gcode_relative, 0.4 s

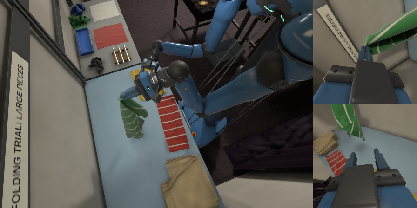R 508 -62 1055, 46 81 -37, 87 -50 0, 55. L 567 186 1326, 93 16 -34, -37 51 -77, 2. Base. Camera 445 455 1826, 0 -41 -91, -100 8 -4

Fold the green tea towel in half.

T1 G91 G1 X1.1 Y3.5 Z0.8 A0.4 B-0.2 C1.7 S54.9
T2 G91 G1 X-0.8 Y-0.8 Z0.8 A0.0 B0.1 C-2.6 S1.7
